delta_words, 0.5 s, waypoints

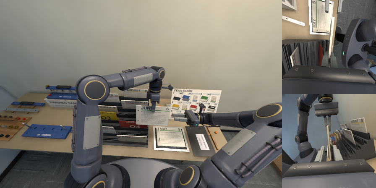R 218 523 322, -100 0 6, 5 34 94, 28. L 75 476 348, -2 94 -34, -5 -34 -94, 5. Base. Camera 1595, 0 70 71, 100 0 0

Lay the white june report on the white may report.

R left 61 down 1 away 3 tipaway 0 L right 0 close 5 B500500500
